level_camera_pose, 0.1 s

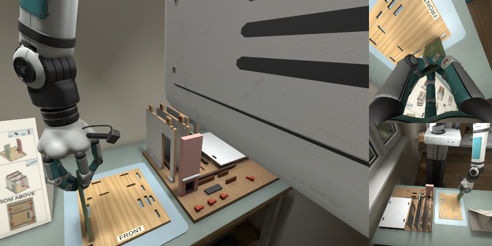R -225 289 345, 6 100 5, -85 7 -52, 13, tips 0 -10 146, 11 -5 148, 9 14 146, -9 14 146, -11 -5 148. Base. Camera 469, 2 36 93, 100 -5 0
R444572336506600505415507448013t500500500i500500500m500500500r500500500l500500500 B500500500

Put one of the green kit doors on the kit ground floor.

R444573336506600505415507448000t500499500i493504496m498496498r502496498l507504496
